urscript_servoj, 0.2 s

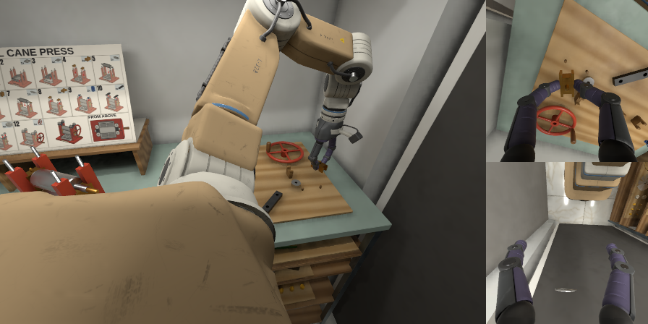R joints 161 17 -126 96 -77 61 65, 347 -216 298, 0 0 -100, 0 100 0, 126, tips 0 -74 146, 0 74 147. L joints -29 129 9 87 -62 34 138, 362 555 96, 0 0 -100, -88 -47 0, 17, tips 0 17 146, 0 -16 146. Torso joints 395. Base. Head 80 36. Camera 47 88 479, 14 79 -59, 99 -17 0
servoj([2.8059, 0.2967, -2.2065, 1.6810, -1.3404, 1.0693, 1.1331]) # right
rq_move(0) # right
set_thumb([0.000, -0.074, 0.146]) # right
set_index([0.000, 0.074, 0.147]) # right
servoj([-0.4978, 2.2530, 0.1580, 1.5112, -1.0871, 0.5893, 2.4041]) # left
rq_move(221) # left
set_thumb([0.000, 0.017, 0.146]) # left
set_index([0.000, -0.016, 0.146]) # left
set_torso([0.395])
set_base([0.000, 0.000, 0.0000])
set_head([1.3989, 0.6316])

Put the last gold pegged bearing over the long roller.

servoj([2.8061, 0.2977, -2.2065, 1.6818, -1.3404, 1.0690, 1.1332]) # right
rq_move(251) # left
set_thumb([0.000, 0.002, 0.139]) # left
set_index([0.000, 0.007, 0.135]) # left
set_base([0.000, -0.001, 0.0035])
